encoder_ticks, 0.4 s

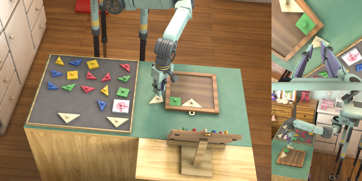R joints -77 107 89 94 73 90 -64, 691 253 812, 0 0 -100, 73 -69 0, 24. Torso joints 523. Base. Camera 1782 208 2022, -66 -4 -75, -9 100 3
1172,3265,3058,3118,2878,3075,1322,24,523,0,0,2048

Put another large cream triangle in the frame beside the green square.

1177,3253,3069,3124,2891,3062,1335,24,523,0,0,2048
